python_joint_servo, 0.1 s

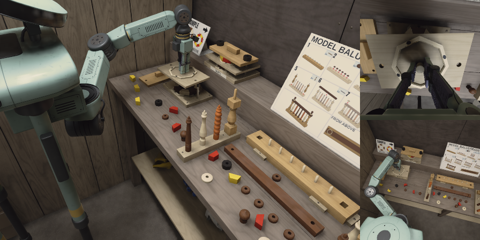R joints -64 107 75 82 75 106 -27, 737 195 152, 0 -1 -100, 8 -100 1, 18. Torso joints 619. Base. Camera 113 -821 763, 41 68 -61, 86 -51 0
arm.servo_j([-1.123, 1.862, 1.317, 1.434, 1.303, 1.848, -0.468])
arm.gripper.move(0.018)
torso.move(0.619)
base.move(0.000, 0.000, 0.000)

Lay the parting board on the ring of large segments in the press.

arm.servo_j([-1.132, 1.890, 1.350, 1.408, 1.286, 1.825, -0.351])
arm.gripper.move(0.000)
torso.move(0.618)
